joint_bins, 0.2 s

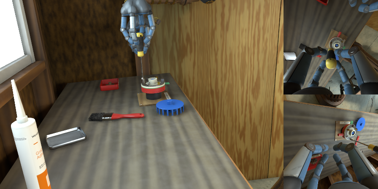R joints 80 70 -85 87 95 -87 -33, 632 -531 1145, 5 42 -90, 77 57 31, 30, tips 0 -25 179, 24 0 179, 0 25 179, -25 0 179. L joints -18 88 -91 53 88 -88 134, 672 -320 1226, 0 0 -100, -45 -89 0, 42, tips 0 31 179, 31 0 179, 0 -31 179, -31 0 179. Torso joints 567. Base. Camera 863 868 1383, -14 -94 -32, -98 18 -9

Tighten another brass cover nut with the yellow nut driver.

128 128 128 128 128 128 128 39 128 128 128 128 128 128 128 128 128 128 128 128 128 128 128 129 128 128 201 44 128 125 128 124 128 128 128 131 128 132 128 128 128 128 128 128
